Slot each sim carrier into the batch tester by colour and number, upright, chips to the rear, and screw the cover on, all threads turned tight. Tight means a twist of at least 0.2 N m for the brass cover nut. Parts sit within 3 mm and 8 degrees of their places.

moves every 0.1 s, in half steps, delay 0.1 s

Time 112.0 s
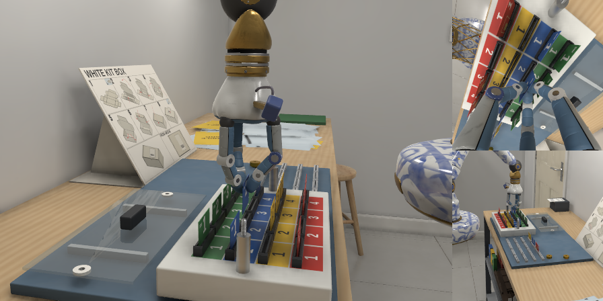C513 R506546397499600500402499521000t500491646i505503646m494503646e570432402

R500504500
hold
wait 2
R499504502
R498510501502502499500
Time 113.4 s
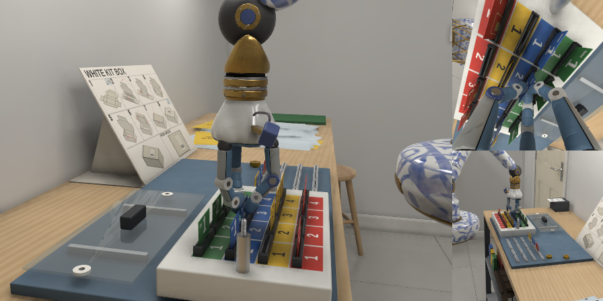C513 R505552396499600501402499522000t500491646i505503646m494503646e567436399

hold
R500504500t500507496i490494494m509495494
R499502502t500502499i496498498m503498498
Rt500499500i501500500m499500500
Rt500499500i501501500m499501500
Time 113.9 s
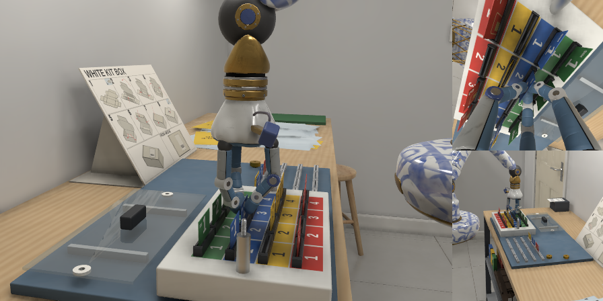C513 R505552396499600501402499522000t500491646i506503646m494504646e567436399

R500502500t500498500i502501500m498501500
Rt500498500m498501500
R500498500t500494500i506503500m495503500
R500496500t500489500i511506500m490506500
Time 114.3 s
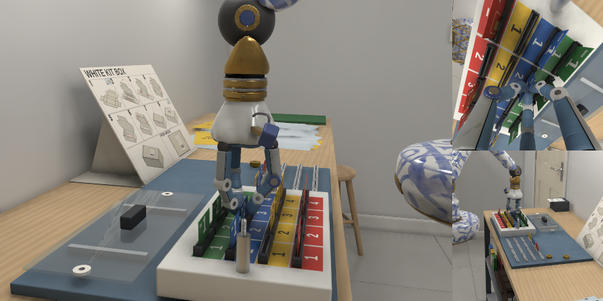C513 R505553396499600501402499522005t500488646i508505646m492505646e567436399

R499486502t500491500
R500472506
R504454522m496502501
R506442542
